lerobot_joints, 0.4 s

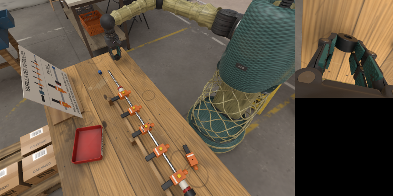R joints 102 91 82 102 91 93 -67, 578 -681 69, 1 1 -100, 98 -19 0, 37. Torso joints 562. Base. Camera 983 157 734, -38 -48 -79, -75 66 -4
{"j1.pos": 101.8, "j2.pos": 90.6, "j3.pos": 81.9, "j4.pos": 102.5, "j5.pos": 90.8, "j6.pos": 93.4, "j7.pos": -67.4, "grip.pos": 33, "t1.pos": 561.9, "forward.pos": 0.0, "left.pos": 0.0, "turn_left.pos": 0.0}

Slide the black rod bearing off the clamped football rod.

{"j1.pos": 100.4, "j2.pos": 91.1, "j3.pos": 79.5, "j4.pos": 103.4, "j5.pos": 89.7, "j6.pos": 89.9, "j7.pos": -67.0, "grip.pos": 24, "t1.pos": 561.9, "forward.pos": 0.0, "left.pos": 0.0, "turn_left.pos": 0.0}
